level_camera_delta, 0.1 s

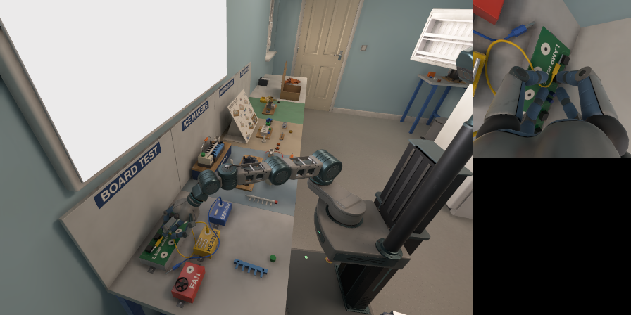R -248 729 539, -60 76 -25, -72 -38 58, 28, tips 0 -24 157, 23 0 158, 0 23 158, -24 0 158. Base. Camera 824, 1 57 82, 100 -2 0

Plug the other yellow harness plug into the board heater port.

R491498501498499499500t500500500i501500500m500500500r499500499 B500500500
